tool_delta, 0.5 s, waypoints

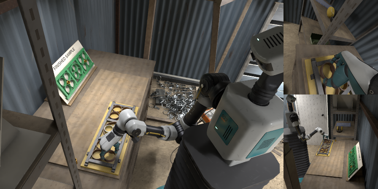R -84 888 544, -1 100 -1, -84 -1 -55, 36, tips 15 11 124, 16 80 125, 6 45 62, -10 43 56, -22 42 51. Base. Camera 959, 6 66 75, 100 -9 0

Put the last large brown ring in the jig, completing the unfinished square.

R497499511500500500484t501518497i501483497m500500500r500499500l500500500 B500500500
